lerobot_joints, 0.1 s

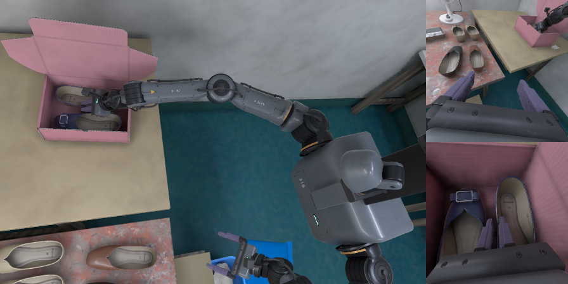R joints 91 40 -117 37 -38 -2 -75, 758 -586 48, 58 -33 -74, -23 -94 24, 14. L joints 92 54 -87 143 -49 -37 -54, 442 58 185, 66 -52 -54, -62 -78 0, 94. Torso joints 294. Base. Camera 719 7 1173, -34 -28 -90, -92 28 26
{"right_j1.pos": 90.7, "right_j2.pos": 39.6, "right_j3.pos": -117.2, "right_j4.pos": 37.2, "right_j5.pos": -38.0, "right_j6.pos": -2.3, "right_j7.pos": -74.8, "right_grip.pos": 15, "left_j1.pos": 91.8, "left_j2.pos": 54.1, "left_j3.pos": -87.3, "left_j4.pos": 142.8, "left_j5.pos": -49.0, "left_j6.pos": -37.1, "left_j7.pos": -53.5, "left_grip.pos": 100, "t1.pos": 294.2, "forward.pos": 0.0, "left.pos": 0.0, "turn_left.pos": 0.0}

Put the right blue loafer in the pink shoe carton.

{"right_j1.pos": 90.8, "right_j2.pos": 39.6, "right_j3.pos": -117.2, "right_j4.pos": 37.3, "right_j5.pos": -38.1, "right_j6.pos": -2.4, "right_j7.pos": -74.8, "right_grip.pos": 20, "left_j1.pos": 91.8, "left_j2.pos": 54.2, "left_j3.pos": -87.3, "left_j4.pos": 142.8, "left_j5.pos": -49.0, "left_j6.pos": -37.1, "left_j7.pos": -53.6, "left_grip.pos": 100, "t1.pos": 294.2, "forward.pos": 0.0, "left.pos": -0.1, "turn_left.pos": 0.0}
